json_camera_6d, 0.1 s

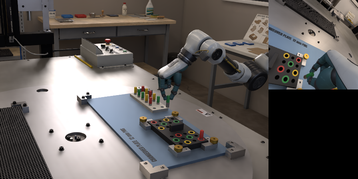R 122 25 1217, -4 94 33, -98 3 -20, 0, tips 15 35 124, 16 57 126, 7 44 64, -10 41 57, -21 40 52. Base. Camera 533, 4 -94 -33
{"arm": {"position": [0.122, 0.025, 1.217], "rotation": [0.197, 0.331, -0.923, -0.980, 0.032, -0.197], "gripper": 0.000, "thumb": [0.015, 0.035, 0.124], "index": [0.016, 0.057, 0.126], "middle": [0.007, 0.044, 0.064], "ring": [-0.010, 0.041, 0.057], "little": [-0.021, 0.040, 0.052]}, "base": [0.000, 0.000, 0.000]}

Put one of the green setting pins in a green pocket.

{"arm": {"position": [0.144, 0.044, 1.163], "rotation": [0.197, 0.331, -0.923, -0.980, 0.034, -0.197], "gripper": 0.000, "thumb": [0.016, 0.046, 0.121], "index": [0.018, 0.046, 0.122], "middle": [0.007, 0.045, 0.063], "ring": [-0.010, 0.041, 0.057], "little": [-0.021, 0.040, 0.051]}, "base": [0.000, 0.000, -0.001]}
